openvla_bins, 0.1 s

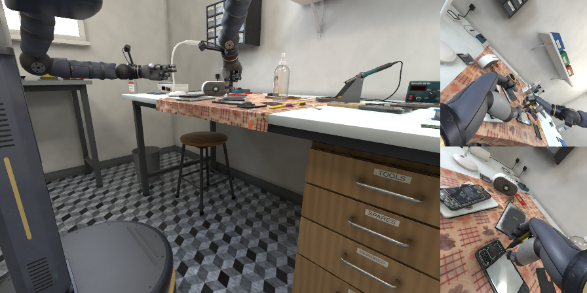R 33 -245 944, 0 89 45, 18 -44 88, 23, tips 15 28 124, 24 66 126, 6 65 125, -10 40 65, -21 39 59. L -229 -357 1012, 85 15 -50, -53 25 -81, 35, tips 15 -22 124, 24 -72 125, 6 -72 125, -10 -40 66, -22 -39 59. Base. Camera 856, 0 -96 -29

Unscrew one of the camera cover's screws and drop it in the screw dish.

128 128 128 128 158 137 60 128 128 128 128 128 128 128 128 128 128 128 128 128 128 128 128 128 128 128 128 128 92 128 128 128 128 128 128 128 128 128 128 128 128 128 128 128 128 128 128
